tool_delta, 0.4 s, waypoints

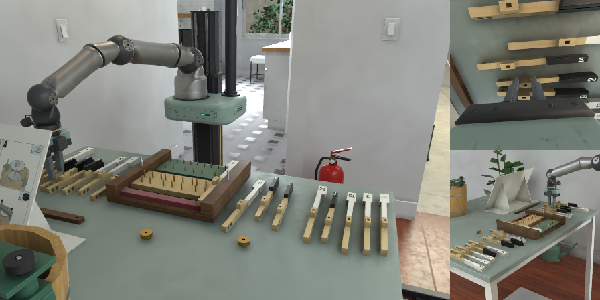R -500 433 991, 0 100 0, 34 0 94, 25. Base. Camera 464, 0 34 94, 100 0 0

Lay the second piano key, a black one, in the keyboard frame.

R510509424499500502488
